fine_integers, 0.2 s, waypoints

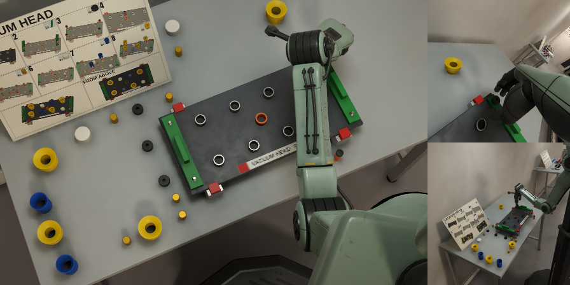R 623 201 956, 1 0 -100, 95 -30 1, 45, tips 18 24 149, 31 88 150, 8 87 150, -13 49 77. Base. Camera -95 165 2245, 30 13 -94, 41 -91 1
62322,20080,95640,25335,18531,100,4486,1796,2388,14851,3068,8833,15015,828,8737,14996,-1337,4880,7744,0,0,0

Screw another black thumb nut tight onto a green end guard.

58476,23292,96930,24071,20151,102,4424,1959,2448,14832,3055,8798,15032,839,8765,15013,-1336,4895,7879,-5,0,2
